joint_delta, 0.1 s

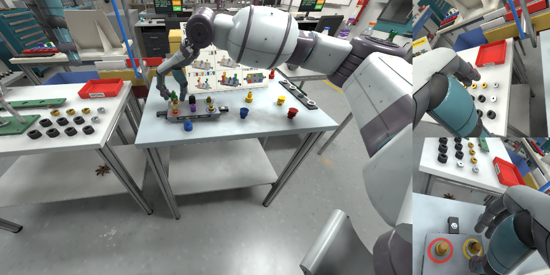R joints 123 67 -79 111 84 -63 14, 744 -289 69, -1 0 -100, 86 51 -1, 42, tips 21 26 153, 34 89 155, 9 90 155. L joints 139 24 -74 99 69 -98 70, 768 -45 265, 0 0 -100, -100 0 0, 119, tips 22 14 152, 30 -130 154, 6 -130 154. Torso joints 283. Base. Camera 241 -51 375, 55 -44 -71, -62 -78 0

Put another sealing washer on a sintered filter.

R534529494502529482487500t500500500i500500500m500500500 L501499500500500499501500 B500500500
